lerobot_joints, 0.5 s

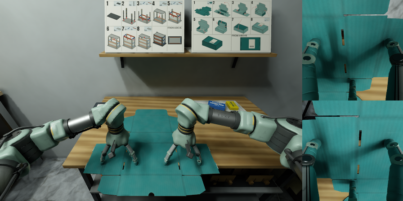R joints 83 32 -86 104 -132 111 155, 485 -134 15, 0 0 -100, 50 86 0, 142, tips 0 -82 146, 71 41 147, -72 42 146. L joints 75 31 -74 104 -146 125 145, 486 134 15, 1 0 -100, -49 87 0, 142, tips 0 82 147, 71 -42 147, -71 -41 147. Torso joints 281. Base. Head 0 31. Camera 115 0 520, 86 0 -52, 0 -100 0
{"right_j1.pos": 83.2, "right_j2.pos": 32.4, "right_j3.pos": -86.4, "right_j4.pos": 103.9, "right_j5.pos": -132.0, "right_j6.pos": 111.3, "right_j7.pos": 155.2, "right_grip.pos": 100, "right_thumb_x.pos": 0.0, "right_thumb_y.pos": -82.3, "right_thumb_z.pos": 146.5, "right_index_x.pos": 71.3, "right_index_y.pos": 41.5, "right_index_z.pos": 146.6, "right_middle_x.pos": -72.0, "right_middle_y.pos": 41.6, "right_middle_z.pos": 146.2, "left_j1.pos": 74.6, "left_j2.pos": 31.2, "left_j3.pos": -73.8, "left_j4.pos": 103.8, "left_j5.pos": -145.7, "left_j6.pos": 125.4, "left_j7.pos": 145.1, "left_grip.pos": 100, "left_thumb_x.pos": 0.0, "left_thumb_y.pos": 82.4, "left_thumb_z.pos": 146.7, "left_index_x.pos": 71.4, "left_index_y.pos": -41.6, "left_index_z.pos": 146.7, "left_middle_x.pos": -71.1, "left_middle_y.pos": -41.3, "left_middle_z.pos": 146.6, "t1.pos": 280.9, "forward.pos": 0.0, "left.pos": 0.0, "turn_left.pos": 0.0, "pan.pos": -0.1, "tilt.pos": 31.0}

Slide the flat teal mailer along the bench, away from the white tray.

{"right_j1.pos": 82.7, "right_j2.pos": 32.6, "right_j3.pos": -86.5, "right_j4.pos": 104.2, "right_j5.pos": -132.3, "right_j6.pos": 110.9, "right_j7.pos": 155.6, "right_grip.pos": 95, "right_thumb_x.pos": 0.0, "right_thumb_y.pos": -80.6, "right_thumb_z.pos": 147.1, "right_index_x.pos": 71.4, "right_index_y.pos": 39.6, "right_index_z.pos": 146.9, "right_middle_x.pos": -68.0, "right_middle_y.pos": 39.7, "right_middle_z.pos": 148.0, "left_j1.pos": 79.4, "left_j2.pos": 32.0, "left_j3.pos": -72.8, "left_j4.pos": 103.5, "left_j5.pos": -142.5, "left_j6.pos": 128.4, "left_j7.pos": 142.8, "left_grip.pos": 80, "left_thumb_x.pos": 0.0, "left_thumb_y.pos": 65.9, "left_thumb_z.pos": 146.7, "left_index_x.pos": 54.5, "left_index_y.pos": -31.0, "left_index_z.pos": 146.5, "left_middle_x.pos": -54.2, "left_middle_y.pos": -31.3, "left_middle_z.pos": 146.7, "t1.pos": 280.7, "forward.pos": -0.1, "left.pos": 0.1, "turn_left.pos": 0.0, "pan.pos": 0.1, "tilt.pos": 31.1}
